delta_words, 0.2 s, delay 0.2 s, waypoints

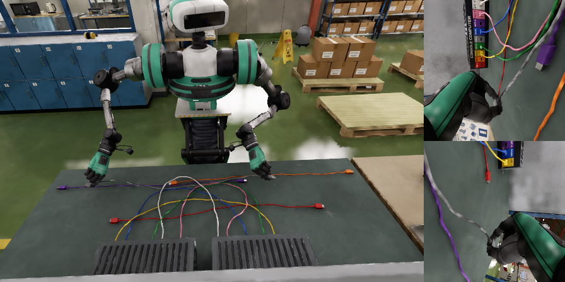R -549 725 710, -67 71 -22, 32 0 -95, 3, tips 15 35 124, 17 61 125, 7 44 64, -10 41 57, -22 41 52. L 222 727 730, 69 70 -18, 26 -1 97, 3, tips 15 -35 124, 16 -61 126, 7 -44 63, -10 -42 56, -22 -42 51. Base. Camera 795, -2 59 81, 100 3 0

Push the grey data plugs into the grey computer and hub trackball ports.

R right 87 up 16 near 18 ccw 17 close 2t504528488i505473487m500500499r500501499l500500500 L right 49 up 16 near 27 cw 16 close 3t502482493i503520493m500500500r499499499l500500500 B500500500
